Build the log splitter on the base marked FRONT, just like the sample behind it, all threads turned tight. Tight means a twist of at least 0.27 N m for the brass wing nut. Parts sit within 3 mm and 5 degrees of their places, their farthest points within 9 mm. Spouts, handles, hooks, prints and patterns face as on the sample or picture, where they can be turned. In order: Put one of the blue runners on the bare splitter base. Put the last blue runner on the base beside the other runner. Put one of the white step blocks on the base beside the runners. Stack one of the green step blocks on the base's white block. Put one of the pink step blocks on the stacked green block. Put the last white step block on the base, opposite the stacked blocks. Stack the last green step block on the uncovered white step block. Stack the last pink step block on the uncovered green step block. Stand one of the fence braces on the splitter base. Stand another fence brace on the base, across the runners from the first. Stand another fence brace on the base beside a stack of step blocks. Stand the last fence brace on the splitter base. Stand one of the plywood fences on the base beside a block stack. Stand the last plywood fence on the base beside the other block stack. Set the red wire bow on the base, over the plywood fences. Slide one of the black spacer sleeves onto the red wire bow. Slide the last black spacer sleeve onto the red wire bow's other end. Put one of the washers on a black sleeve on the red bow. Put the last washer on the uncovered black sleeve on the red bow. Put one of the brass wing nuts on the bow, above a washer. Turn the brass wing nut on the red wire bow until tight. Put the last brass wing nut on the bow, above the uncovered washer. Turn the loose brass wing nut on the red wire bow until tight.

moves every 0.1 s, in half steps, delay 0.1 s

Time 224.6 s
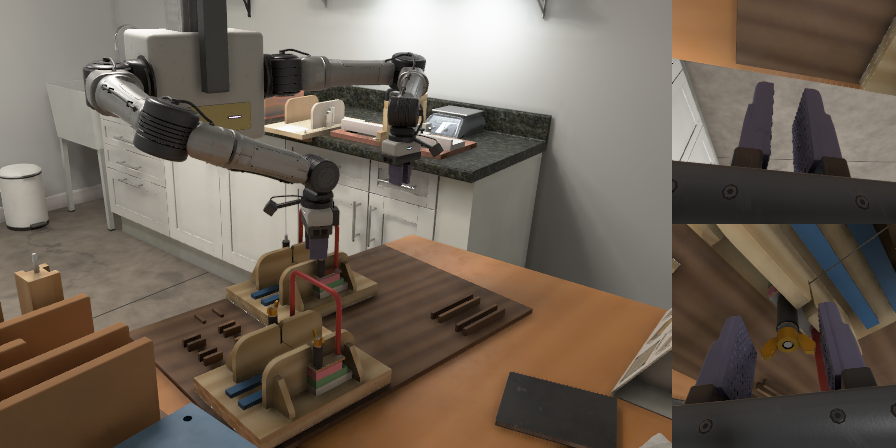C522 R494639557500600501481499598047e425563523 L546617622500600500424500434018e557556702

R500456500500502500500
R501428499501516501500
R501412501504534504465
R501422501506556505500
R501446501509572508500
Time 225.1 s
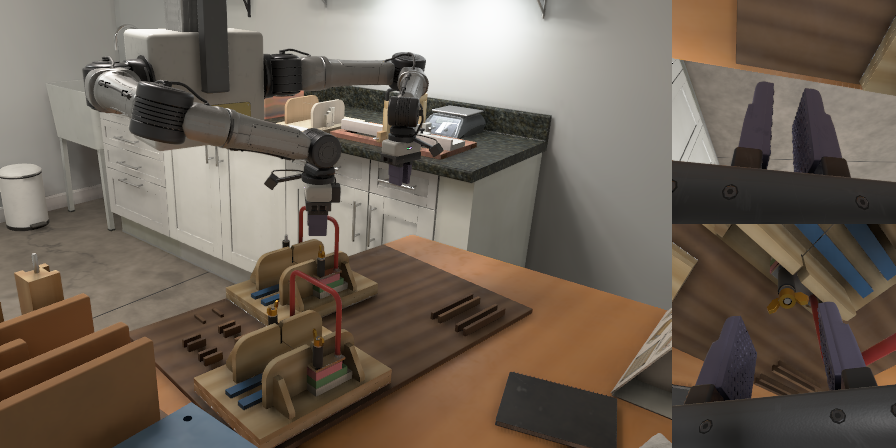C522 R494621557498600503505497600047e423554522 L546617622500600500424500434018e557556702

R503470503512580508500
R504486501512582505500e493494496
R506494503511584502500e491498495
R506498503513582501500
R507510501514582500500
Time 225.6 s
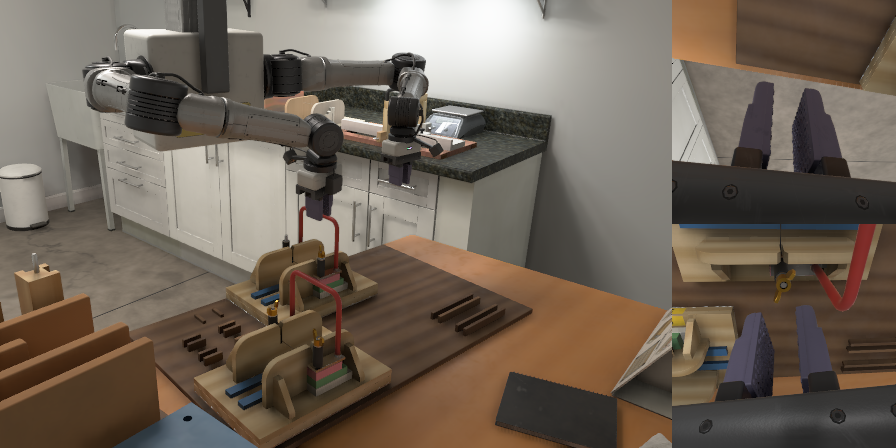C522 R495616558501599515572489569012e421552520 L546617622500600500424500434018e557556702

R506526500513580498500
R506552500511570497500e487524491
R506572500510556495500e493536496
R503568500506534497500
R500548500501514499500
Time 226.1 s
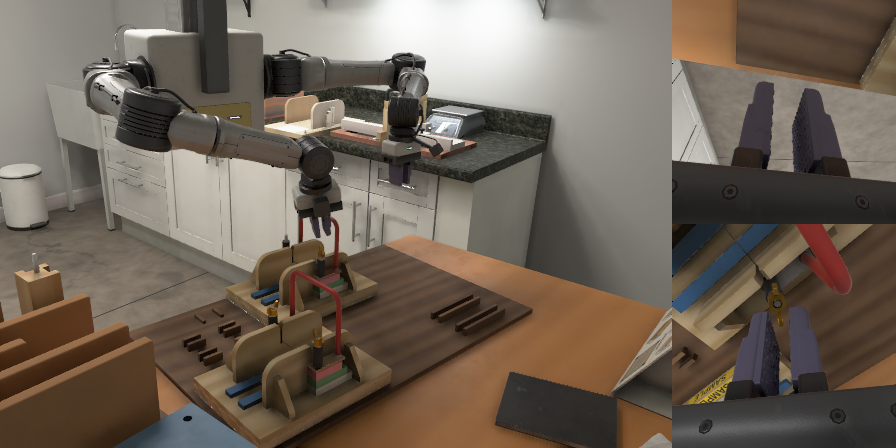C522 R497630558513597521597483518012e418560519 L546617622500600500424500434018e557557702

R501524499
hold
hold
hold
R499516501
R499530501500506500500
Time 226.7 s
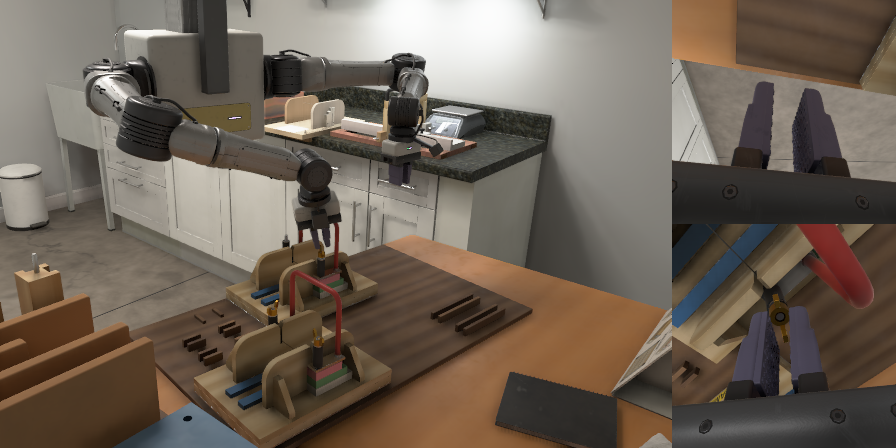C522 R497633557514597520597483517012e419563519 L546617622500600500424500434018e557557702

R499526501506544508500
R500508500513586518500
R501500499516610523500
R500500500516614523500
R499500501516614523500e506490503
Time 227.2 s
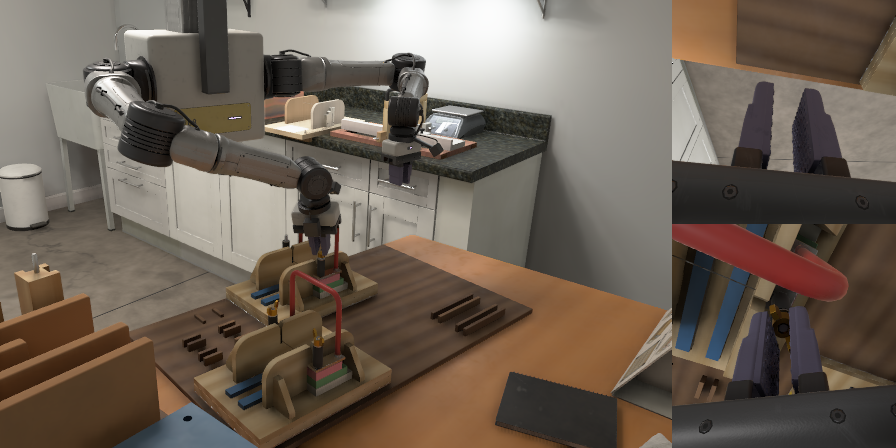C522 R497637558514597520589497455012e419564520 L546617622500600500424500434018e557557702

R500500500516614523500
R500500500516614523500
R500502500516614523500
R500500500516614523500
R500500500515614522500e504486501
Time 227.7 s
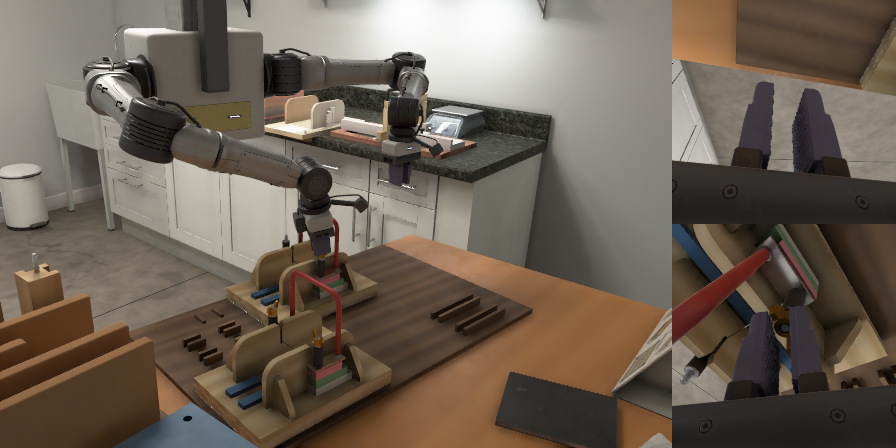C522 R497638558513597520504520402012e420563520 L546617622500600500424500434018e557556702

R500500500515614522500
R500500500516614523500
R499500499516614523500
R499498499515602522500
R499488499506538508500
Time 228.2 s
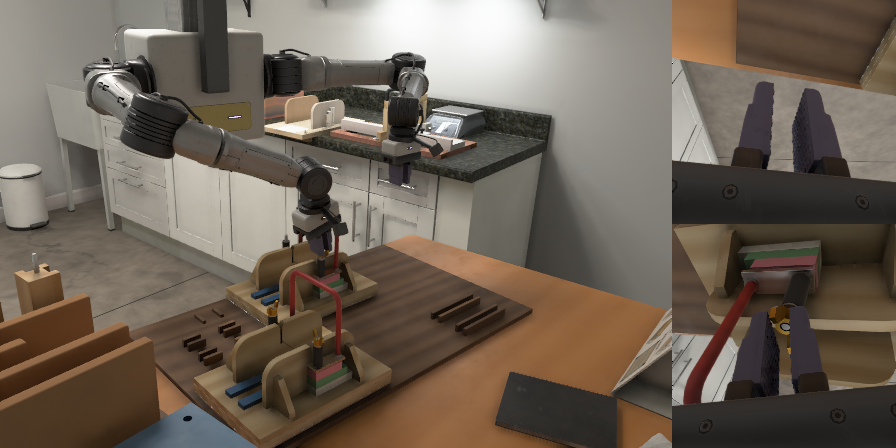C522 R497637558514597520415522452012e421560520 L546617622500600500424500434018e557556702

R500476500496466493500e499480499
R500480500488418483500e499490499
R501492501484396479500e494504497
R499502501484386477500e494514497
R500500500484384477500
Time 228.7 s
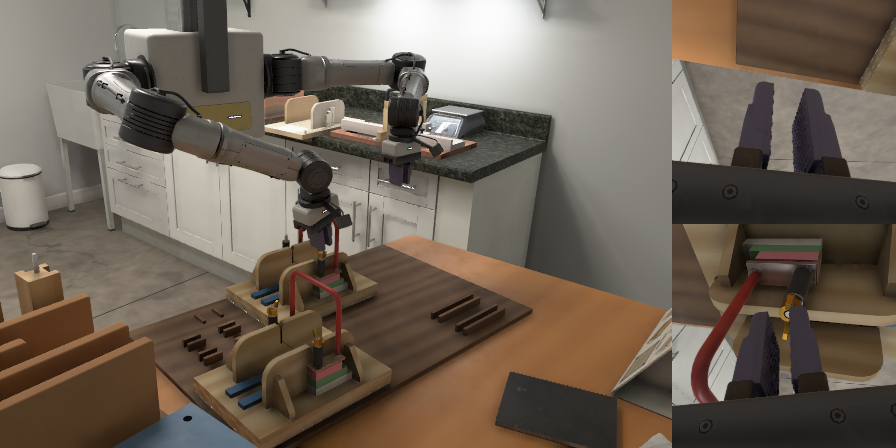C522 R497634558514597520450524417012e420559520 L546617622500600500424500434018e557556702

R501500499484386477500
R501500499484386477500
R500502500484386477500
R500500500484386477500e500502500
R500500500484386477500
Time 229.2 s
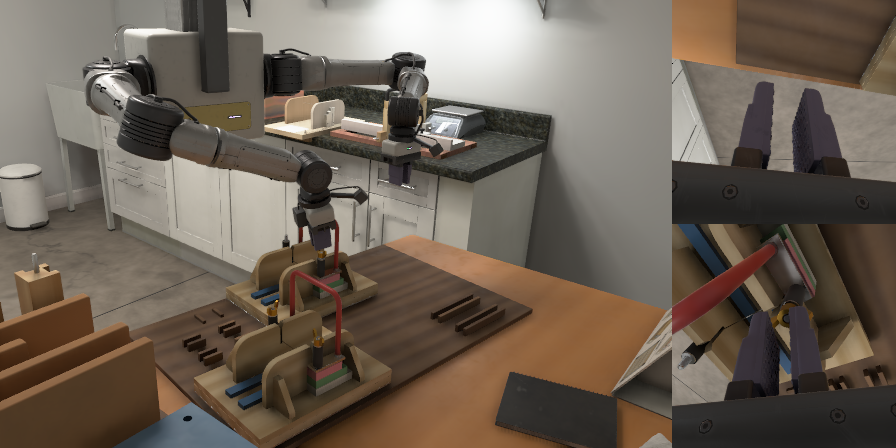C522 R497634558514597520553510416012e419562519 L546617622500600500424500434018e557556702

R500498500482386478500
R500500500482386478500
R500500500484386477500
R500500500485386478500
R500502500484392479500
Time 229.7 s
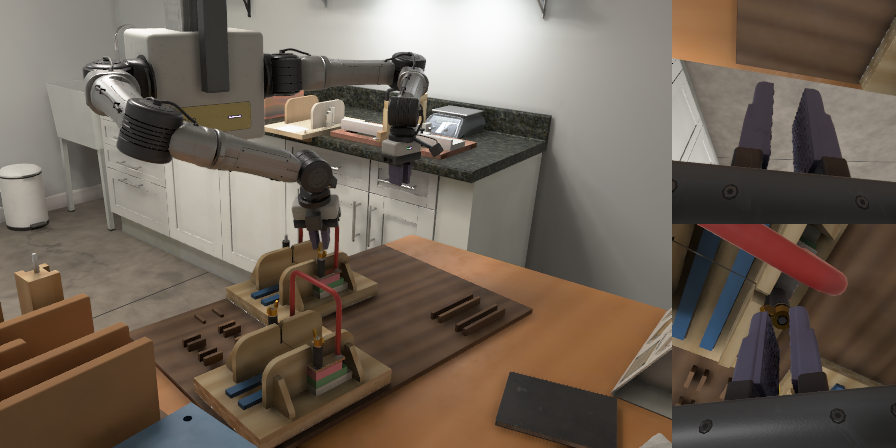C522 R497634558514597520599485504012e418564519 L546617622500600500424500434018e557556702

R500514500490426485500
R500524500497472494500
R499520499504534507500e501504501
R500508500512584517500e504494501
R500500500515606522500
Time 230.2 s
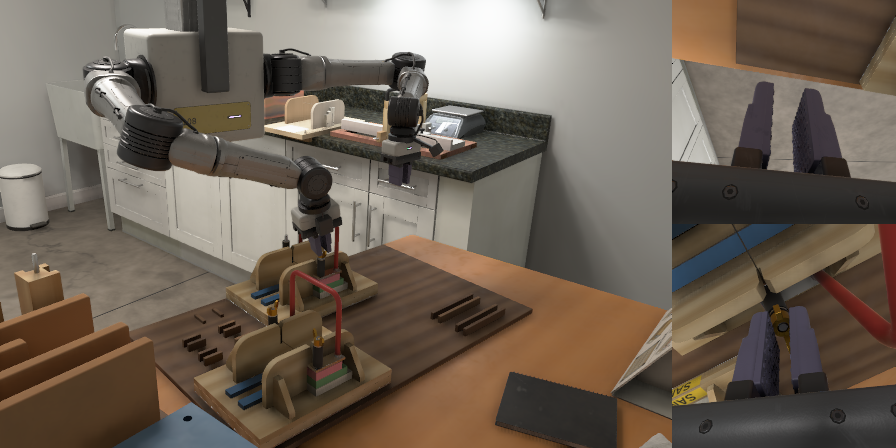C522 R497638558514597520594481528012e419566519 L546617622500600500424500434018e557556702

R499500499516610523500
R499500499515612522500
R500502500515612522500
R499500501516610523500e504490501
R499500501518612522500
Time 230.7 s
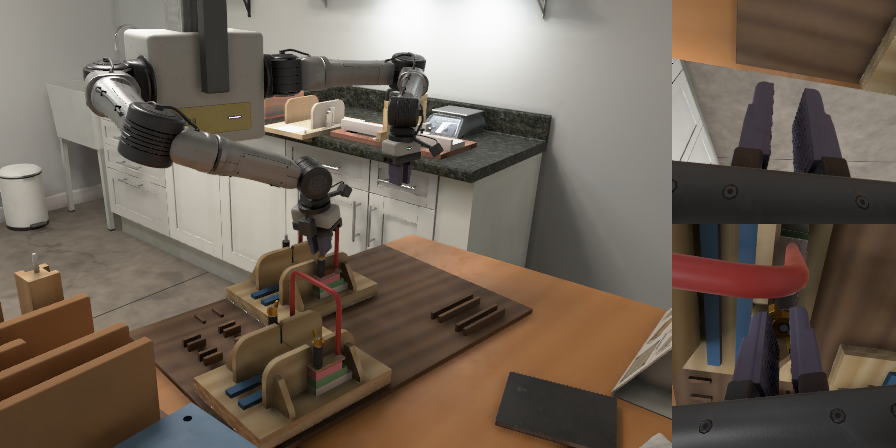C522 R497638558514597520574503433012e419565520 L546617622500600500424500434018e557556702

R500500500516612521500
R500500500515610522500
R500500500516610523500
R500500500516612523500
R500500500515612522500
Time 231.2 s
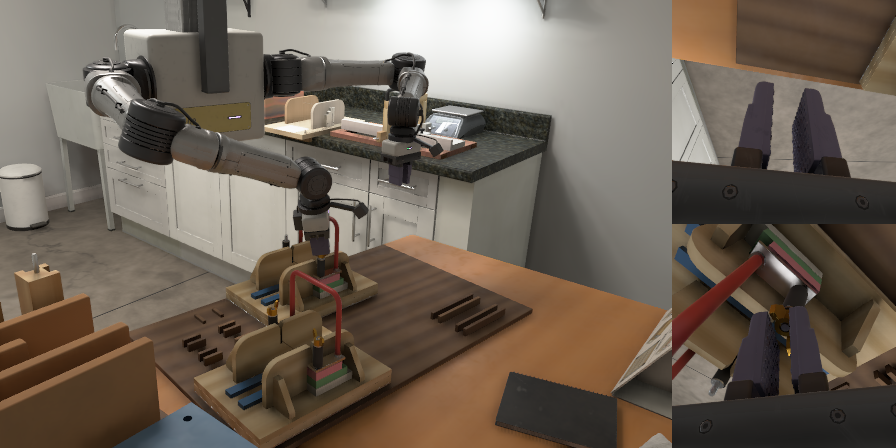C522 R497638558514597520480523405012e419564520 L546617622500600500424500434018e557556702

R500500500515610522500e506490503
R500502500516610523500
R501500499515600519500
R499488499504536507500
R499476499496464493500
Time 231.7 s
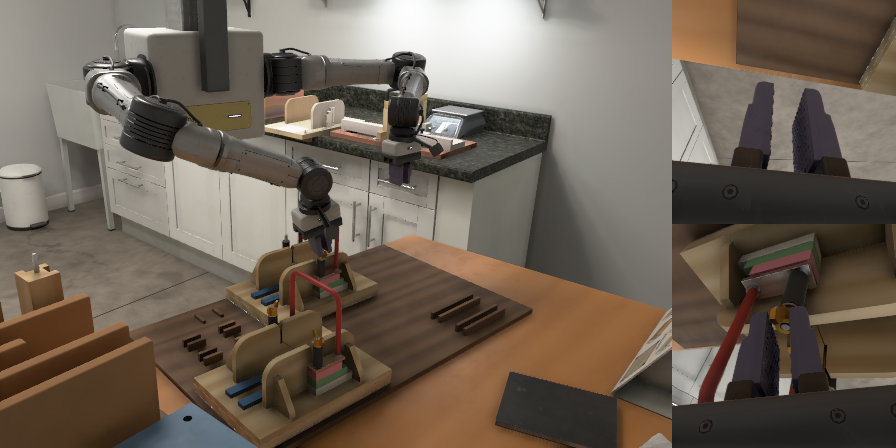C522 R497637558514597520409521464012e420562520 L546617622500600500424500434018e557556702

R500480500488416483500
R501492501484396479500
R500500503482388478500e500502500
R500500500484386477500
R500500500485386478500
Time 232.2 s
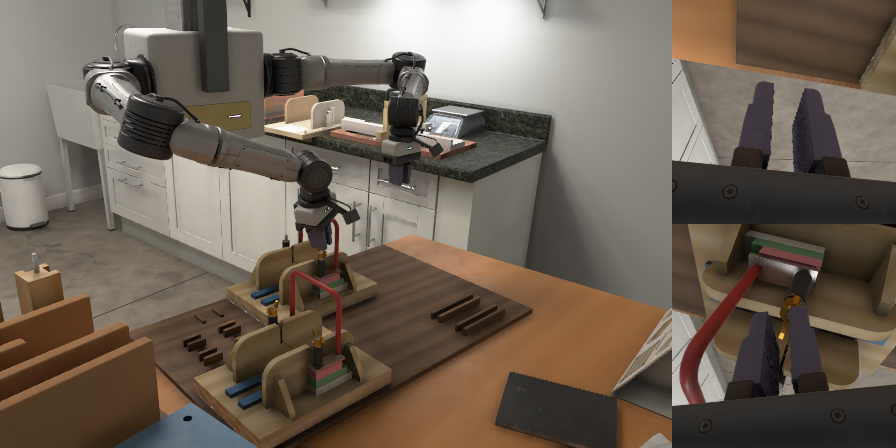C522 R497634558514597519470523407012e419562519 L546617622500600500424500434018e557556702

R500500500484386477500
R500502500484386477500
R499500499484386477500e500502500
R501500499484386477500
R501500499484386477500
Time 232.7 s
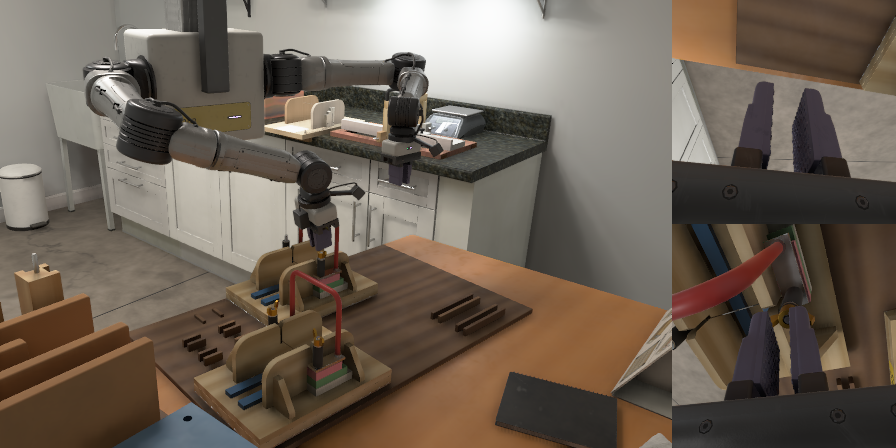C522 R497634558514597520569505428012e418563519 L546617622500600500424500434018e557556702

R500500500482384478500
R500500500482384478500
R500500500484386477500
R500502500485394478500e500504500
R499514501490426485500
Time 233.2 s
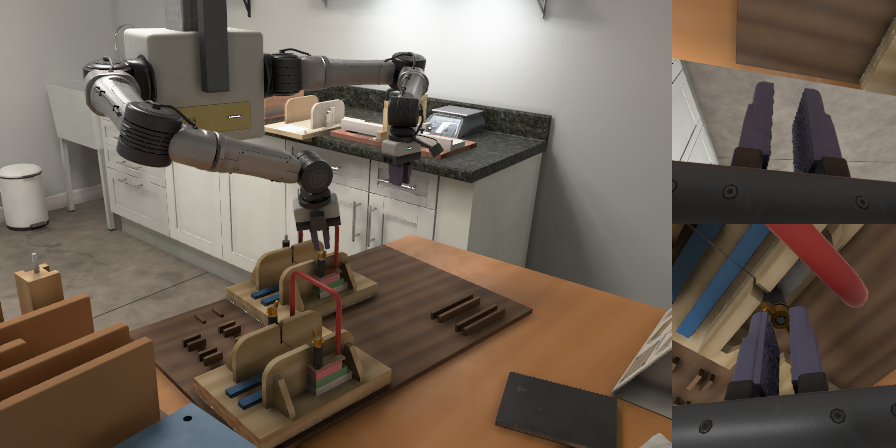C522 R497634558514597520595481525012e418565519 L546617622500600500424500434018e557556702

R500524500496464493500
R500520500499488499500
hold
R500500500
hold
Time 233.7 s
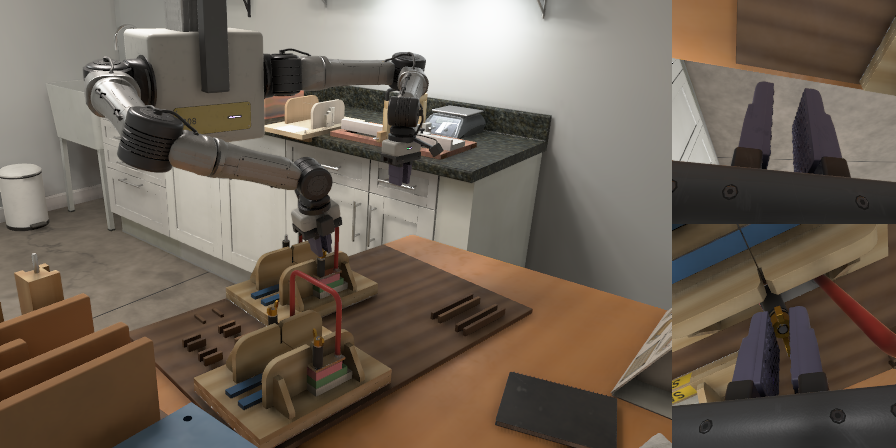C522 R497638558514597520584478549012e418567520 L546617622500600500424500434018e557556702

R500500500501508501500
R500500500506546508500
R500500500512588517500
R500500500515606522500e504494501
R499500499516610523500
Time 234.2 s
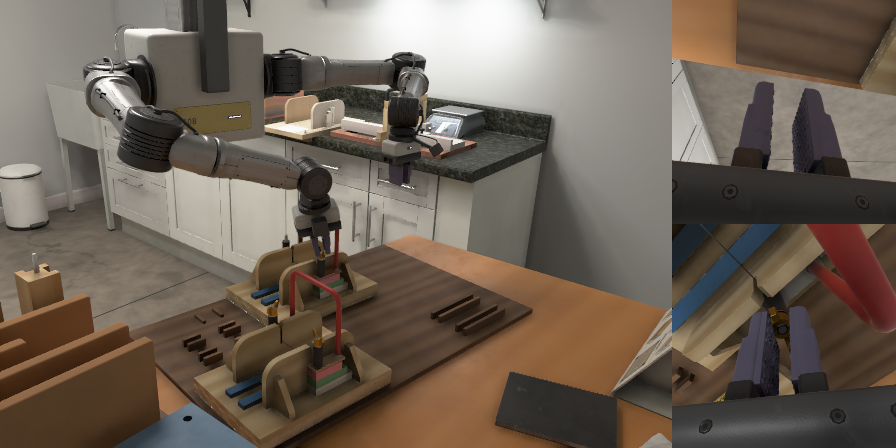C522 R497638558514597520599486498012e419567520 L546617622500600500424500434018e557556702

R499500499516612523500
R500500500518612522500
R500500500516612521500e504496501
R500500500515612522500
R500500500516610523500
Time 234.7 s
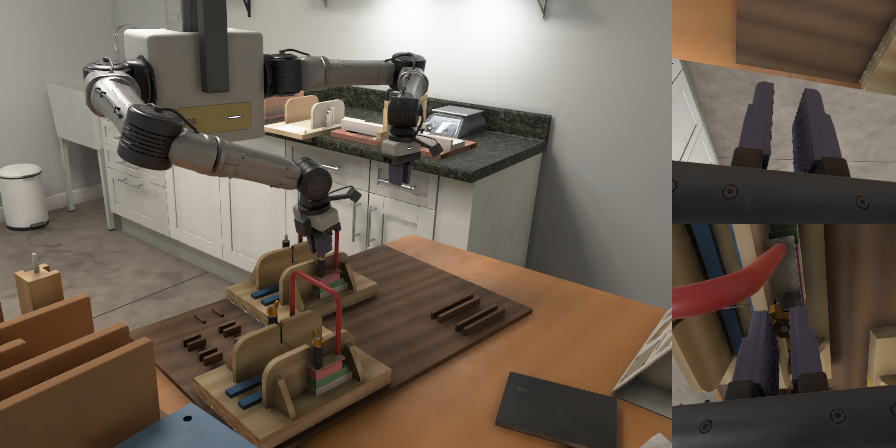C522 R497638558514597520549510414012e419566520 L546617622500600500424500434018e557556702

R500500500516610523500
R500500500515612522500e504492501
R500500500515612522500
R500500500515612522500
R500502500516612523500
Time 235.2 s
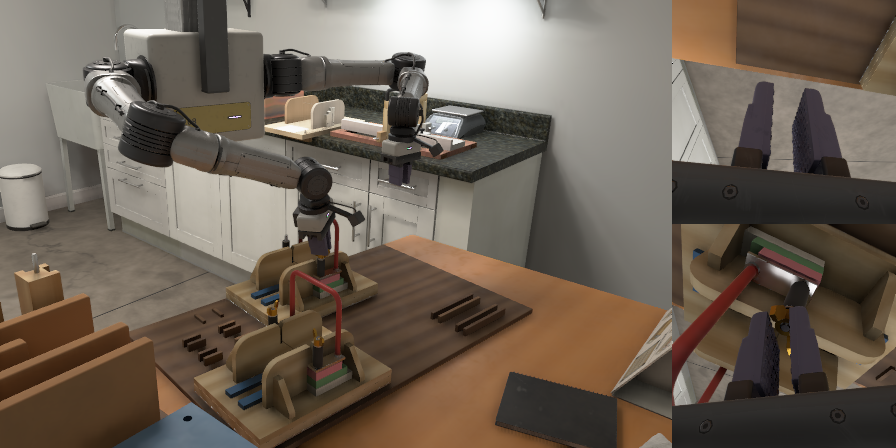C522 R497638558514597520450524417012e419565520 L546617622500600500424500434018e557556702

R500502500516610523500e506494503
R500498500515598519500
R500486500504536507500
R500478500496466493500
R500480500488416483500
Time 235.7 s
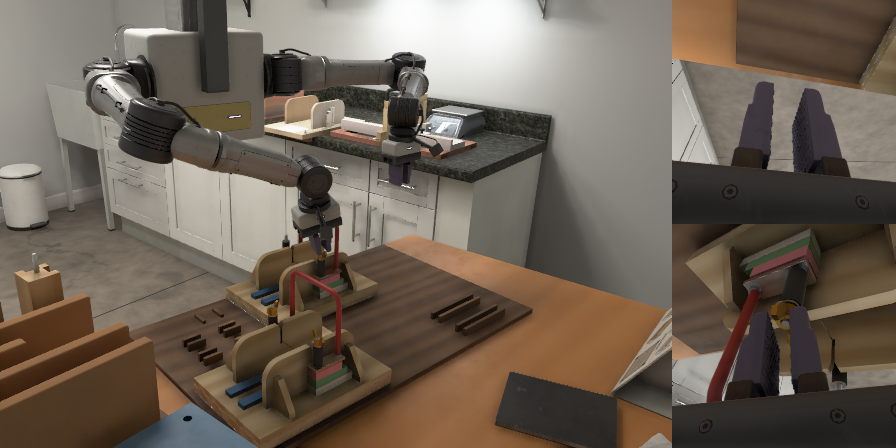C522 R497635558514597520415522452012e419563520 L546617622500600500424500434018e557556702

R500492500485394478500
R500500500484388477500
R500502500484386477500e500500500
R500500500484386477500
R500500500484386477500
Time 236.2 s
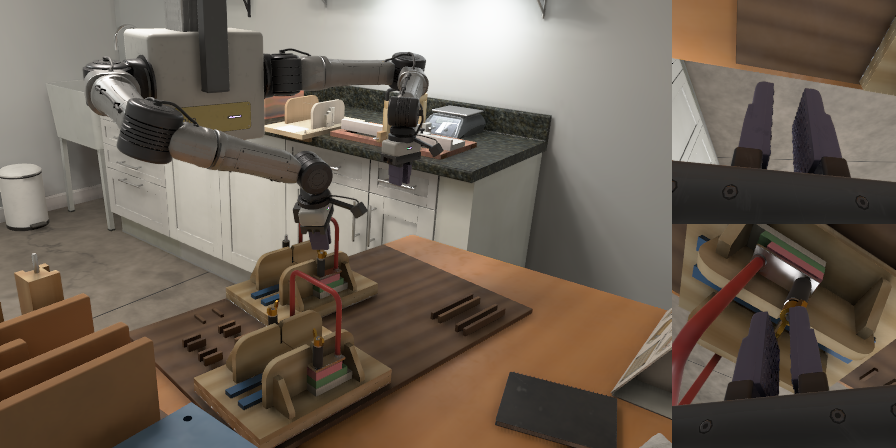C522 R497634558514597520501520402012e419563519 L546617622500600500424500434018e557556702

R497500500482386478500
R500500500484384477500
R500500500484386477500
R500500500484386477500
R500500500484386477500
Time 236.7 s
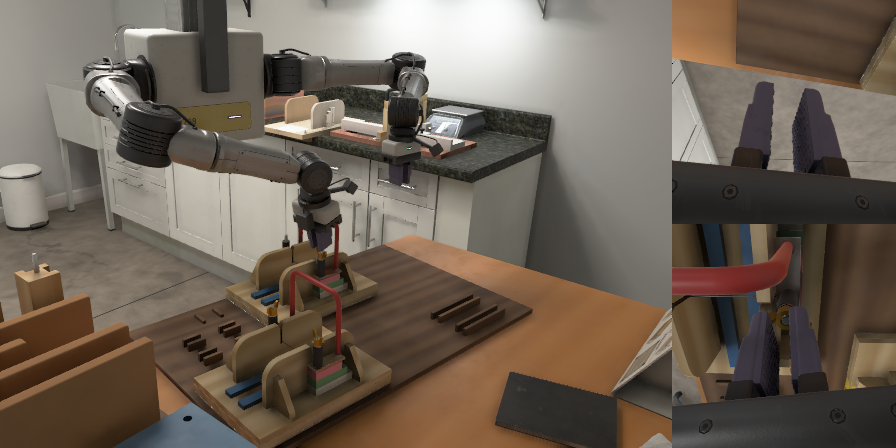C522 R497634558514597520588497453012e418565519 L546617622500600500424500434018e557556702

R501500499484386477500e500500500
R500500500484386477500
R500502500484392479500
R500514500488426486500
R500524500497472494500
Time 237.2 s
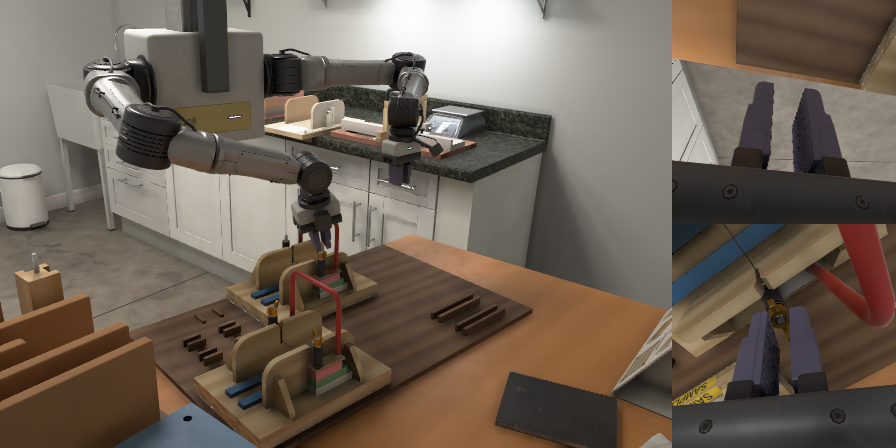C522 R497635558514597520587479544012e418566519 L546617622500600500424500434018e557556702

R500518500504534507500
R500506500512584517500
R500500500515606522500e504494501
R499500499515612522500
R499502499515612522500
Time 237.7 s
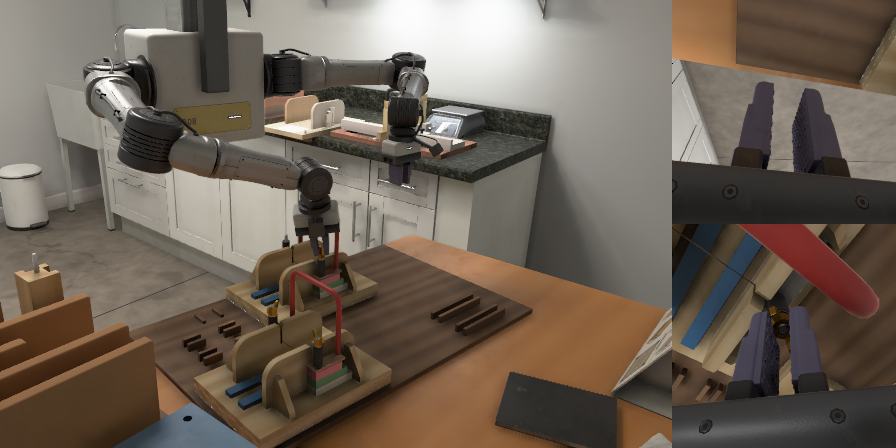C522 R497638558514597520597491477012e419567520 L546617622500600500424500434018e557556702

R500502500518612522500
R500502500518610522500e504496501
R500500500515610522500
R500500500515612522500
R500500500516612523500
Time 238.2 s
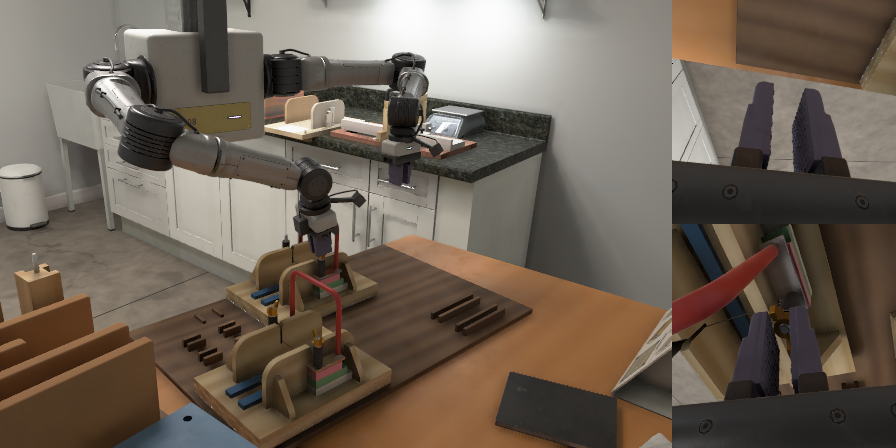C522 R497638558514597520530515406012e419566520 L546617622500600500424500434018e557556702

R500500500516610523500
R500500500515610522500
R500500500515612522500
R500500500515612522500e504492501
R500500500515612522500
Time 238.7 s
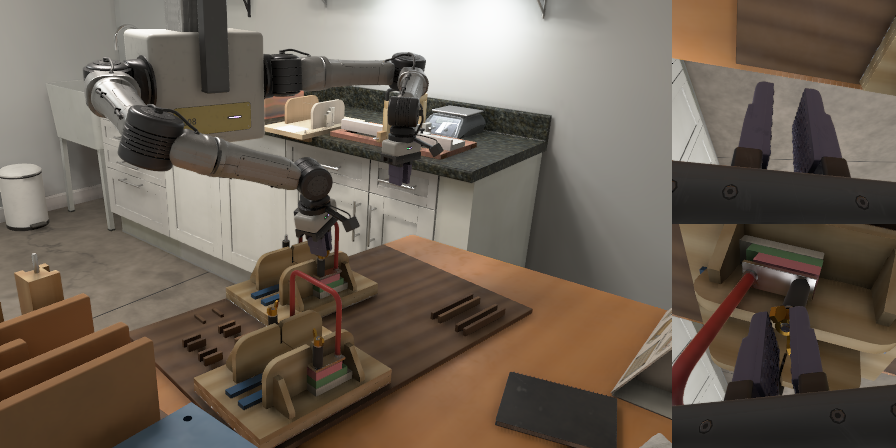C522 R497638558514597520433524430012e419566520 L546617622500600500424500434018e557556702

R500498500515598519500
R500488500506536508500
R500478500496464493500
R500480500488416483500
R500492500485396478500
